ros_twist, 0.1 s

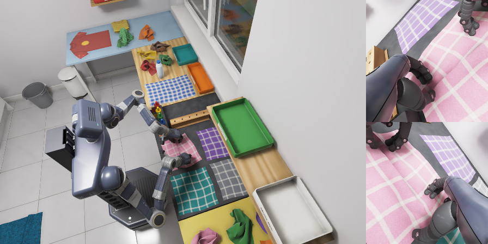R 459 -80 15, 1 1 -100, 89 46 1, 74, tips 15 0 124, 24 89 125, 6 88 125, -10 40 66, -22 39 59. L 456 91 15, 1 0 -100, -99 14 -1, 20, tips 16 -33 123, 23 -69 125, 6 -67 124, -10 -41 58, -21 -41 53. Base. Camera 361 -652 1338, 12 56 -82, 95 -29 -6

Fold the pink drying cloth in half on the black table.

right_twist: {linear: {x: 0.000, y: 0.000, z: 0.000}, angular: {x: 0.00, y: 0.00, z: 0.00}}
right_gripper: {position: 0.069}
right_thumb: {thumb_x: 0.009, thumb_y: 0.119, thumb_z: 0.023}
right_index: {index_x: 0.001, index_y: -0.050, index_z: 0.011}
right_middle: {middle_x: 0.001, middle_y: -0.031, middle_z: -0.008}
right_ring: {ring_x: 0.000, ring_y: 0.000, ring_z: 0.000}
right_little: {little_x: 0.000, little_y: 0.000, little_z: 0.000}
left_twist: {linear: {x: 0.000, y: 0.000, z: 0.000}, angular: {x: 0.00, y: 0.00, z: 0.00}}
left_gripper: {position: 0.022}
left_thumb: {thumb_x: 0.000, thumb_y: 0.000, thumb_z: 0.000}
left_index: {index_x: 0.000, index_y: 0.000, index_z: 0.000}
left_middle: {middle_x: 0.000, middle_y: 0.000, middle_z: 0.000}
left_ring: {ring_x: 0.000, ring_y: 0.005, ring_z: 0.012}
left_little: {little_x: -0.005, little_y: 0.000, little_z: 0.022}
cmd_vel: {linear: {x: 0.000, y: 0.000}, angular: {z: 0.00}}
